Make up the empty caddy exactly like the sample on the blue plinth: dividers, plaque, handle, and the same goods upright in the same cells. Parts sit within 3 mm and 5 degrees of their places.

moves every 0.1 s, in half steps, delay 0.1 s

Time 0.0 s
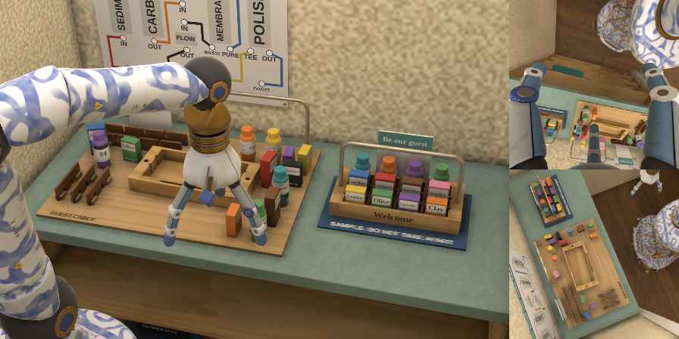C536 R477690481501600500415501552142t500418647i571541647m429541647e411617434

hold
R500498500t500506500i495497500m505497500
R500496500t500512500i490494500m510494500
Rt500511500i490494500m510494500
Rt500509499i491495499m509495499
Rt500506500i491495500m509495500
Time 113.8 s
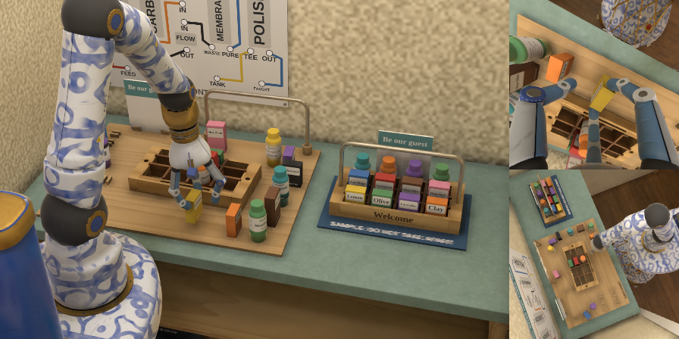C536 R461746571510599497407511536051t500462647i528514649m472516649e431622526

R497512500500506497500
R496516501500504497500
R498518501500504497500
R500518500
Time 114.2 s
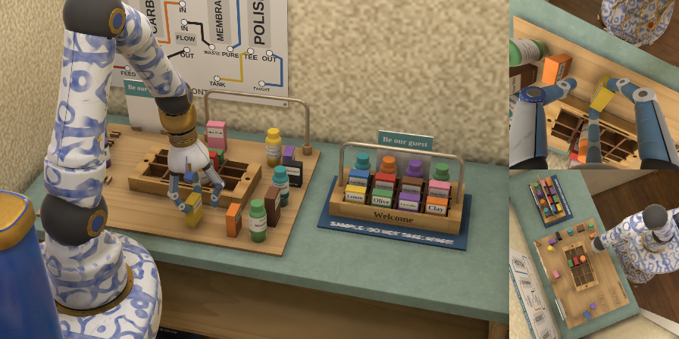C536 R460749571512599496409513539051t500462647i528514649m472516649e431623528

R500514500
R499508498
R500502500
hold
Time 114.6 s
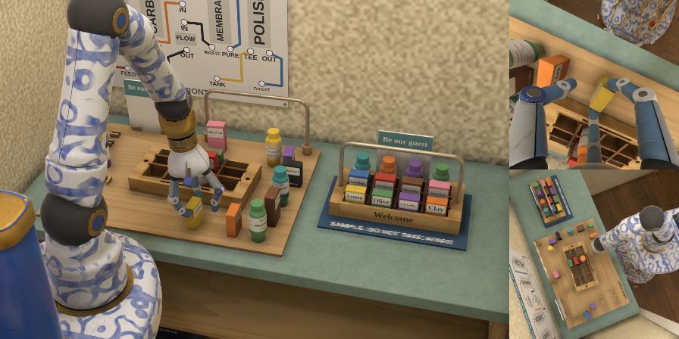C536 R460751571513599496409513540051t500462647i528514649m472515649e432624530

hold
Ri495499499m505499499
Ri498500500m502500500
Ri501500500m499500500
Rt500498500i501501500m499501500
Rt500497500i502501500m498501500
Rt500497500i502502500m498502500
Rt500494500i505504499m495503499
Ri507506498m493505498
Rt500498500i505504498m496503498
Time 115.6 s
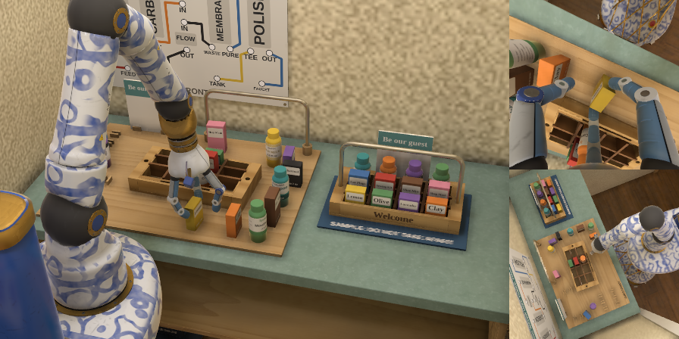C536 R460751571513599496409513540059t500458647i531516649m468517649e432624530

Rt500502500i502502499
Rt500504500m500500499
Rt500504500i499500500m501500500
Rm501500500
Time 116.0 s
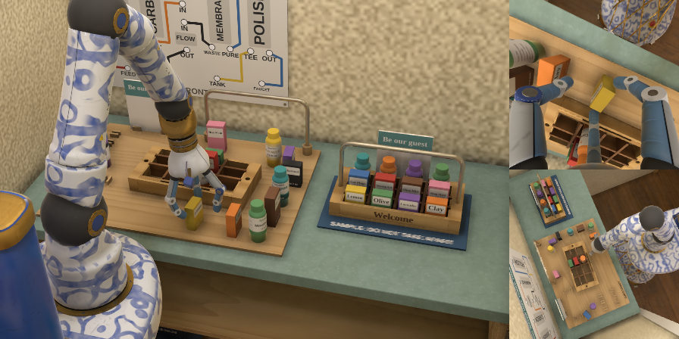C536 R460751571513599496409513540067t500458647i536520647m465520647e432624530

hold
hold
R500482500t500502500i498499500m502499500
R500464500500502500500t500504500i494497499m505497499
R499452498501518502500t500502500i498499500m502499500
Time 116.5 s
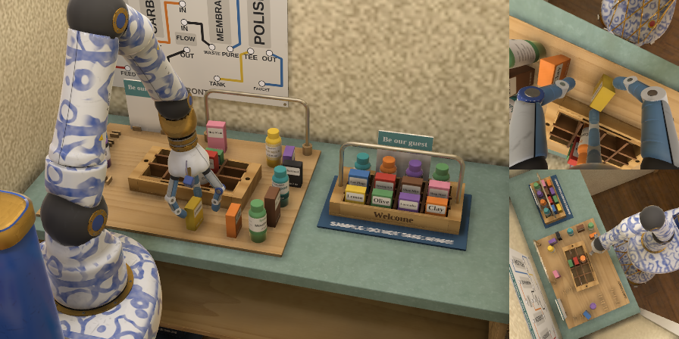C536 R460750571513599497409513540064t500460647i535520647m466520647e431623529

R497450500504538502500
R496468498507556502500i501501500
R493490498508566504500
R494498499508572504500
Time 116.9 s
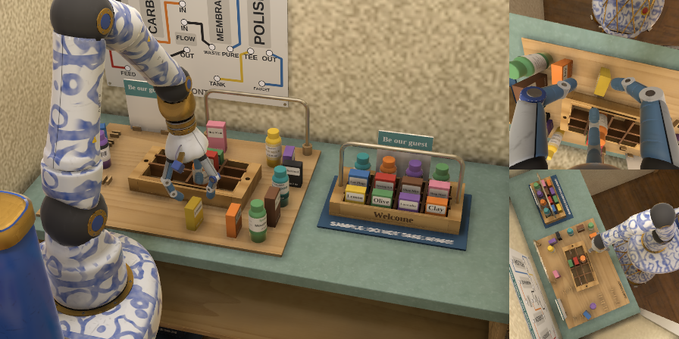C536 R459741571511599497423510563059t500462647i532519647m468519647e427620522

R496498498507572502500
R495498497508570504500
R493500498507570505500
R494500499504572505500
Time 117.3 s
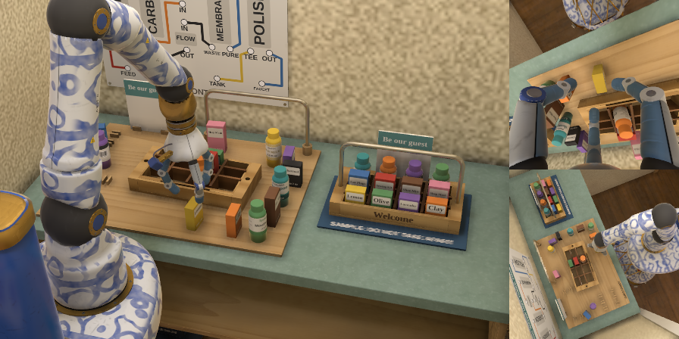C536 R458740570506600499468503595059t500462647i533519647m468519647e426620521

R496500498504570505500
R495504497504564505500
R496510498504552505500
R497518500503534503500
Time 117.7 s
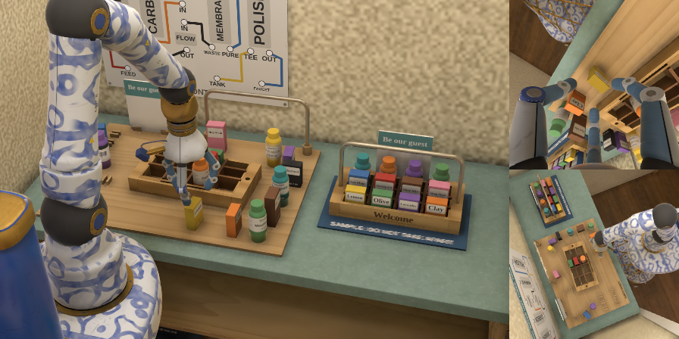C536 R457741570502600500520500598059t500462647i533519647m468519647e426620522

R499522498501516502500
R499514498
hold
R500500500500500500500
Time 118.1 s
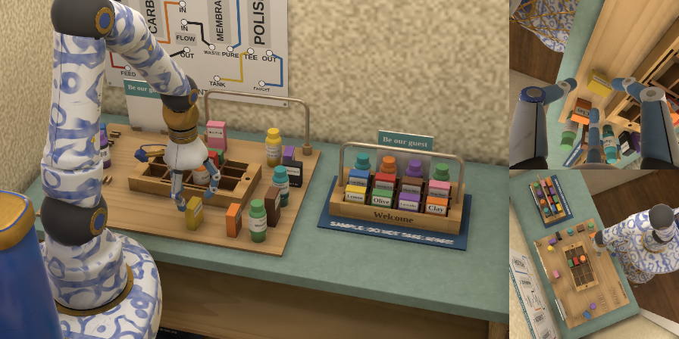C536 R456745570500600501536499593059t500462647i533519647m468519647e427621524

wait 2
Rt500506500i495497500m505497500
Rt500511500i490494500m510494500
Rt500504499i495497499m505497499
Rt500511496i485491494m515491494
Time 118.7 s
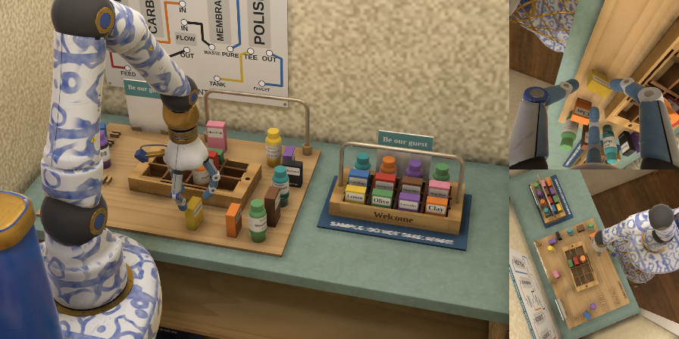C536 R456745570500600501536499593049t500468647i528517647m472516647e427621524

Rt500504500i497498500m503498500
Rt500505499i494497498m506496498
Rt500511496i486492494m514492494
Rt500499501i500500501m500500501
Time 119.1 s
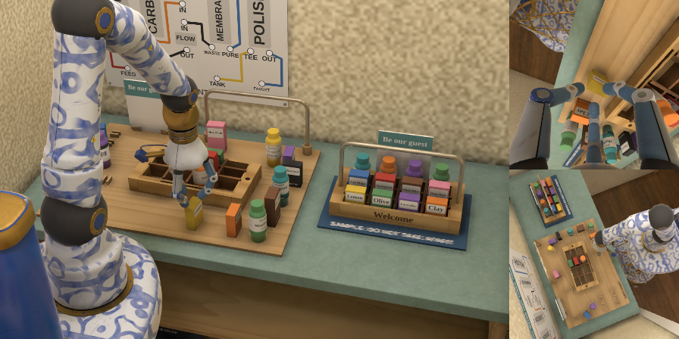C536 R456745570501600501536499593031t500475645i520512645m480511645e427621524

R500504500t500503500i496497499m504498499
R498514501t500493504i510506505m490506505
R500526503
R500532503500502500500
